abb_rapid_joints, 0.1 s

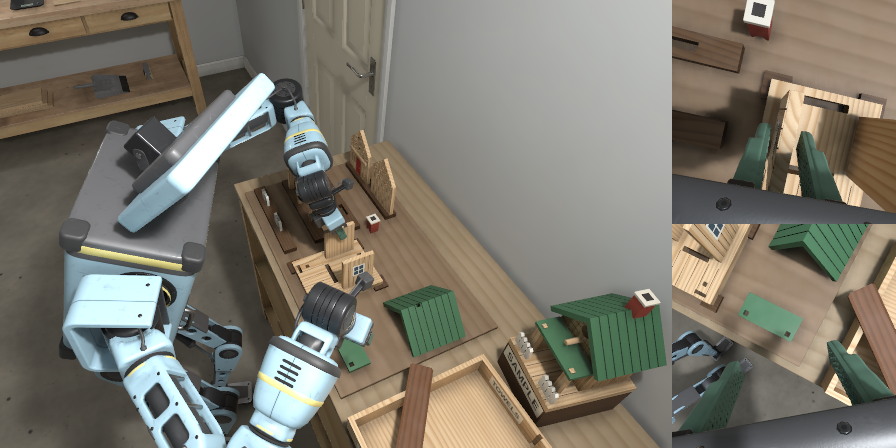R joints 105 61 -59 118 -81 91 -2, 456 -241 1090, 19 32 -93, 86 -51 0, 80. L joints 124 34 -104 120 -105 85 107, 471 145 967, 32 13 -94, 35 -94 -1, 26. Torso joints 436. Base. Camera 397 -718 1923, 5 68 -73, 100 -7 0
T_ROB_R: MoveAbsJ [105.0,60.8,-58.8,117.9,-81.5,90.9,-1.9], vmax, fine, tool0;
T_ROB_R: g_MoveTo 79.8;
T_ROB_L: MoveAbsJ [124.5,34.3,-103.9,119.7,-105.0,84.9,107.1], vmax, fine, tool0;
T_ROB_L: g_MoveTo 26.2;
Set_torso [435.8];
Set_base [0.0,0.0,0.0];

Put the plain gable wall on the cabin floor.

T_ROB_L: MoveAbsJ [127.6,34.9,-100.8,120.8,-100.4,87.9,106.4], vmax, fine, tool0;
Set_base [-0.1,0.1,0.0];
